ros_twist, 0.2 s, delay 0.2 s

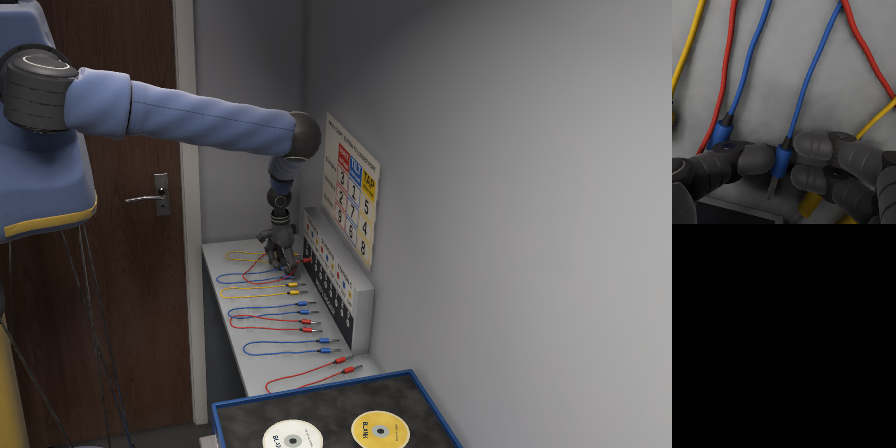R 755 68 3, 7 -1 -100, -6 100 -1, 14, tips 0 -19 159, 15 17 159, -15 17 160. Base. Camera -64 -1661 1144, 45 77 -45, 88 -48 6

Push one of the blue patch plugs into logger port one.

twist: {linear: {x: 0.000, y: 0.000, z: 0.000}, angular: {x: 0.00, y: 0.00, z: 0.00}}
gripper: {position: 0.002}
thumb: {thumb_x: 0.000, thumb_y: 0.007, thumb_z: 0.000}
index: {index_x: 0.000, index_y: -0.016, index_z: 0.000}
middle: {middle_x: 0.000, middle_y: -0.015, middle_z: 0.000}
cmd_vel: {linear: {x: 0.000, y: 0.000}, angular: {z: 0.00}}
